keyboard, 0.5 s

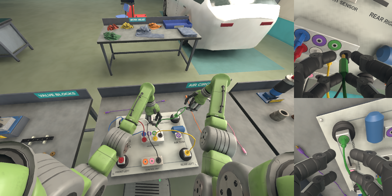R 285 611 421, -36 93 5, -13 0 -99, 19, tips 19 -17 147, 18 18 147, -18 18 146, -18 -18 146. L 54 678 334, 20 92 -34, 89 -2 46, 19, tips 18 18 147, 18 -17 146, -18 -8 146, -18 11 147. Base. Camera 833, 0 78 63, 100 0 0

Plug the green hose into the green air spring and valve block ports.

R> f1 w1 x1 L> a8 f34 s20 k1 e2 x1
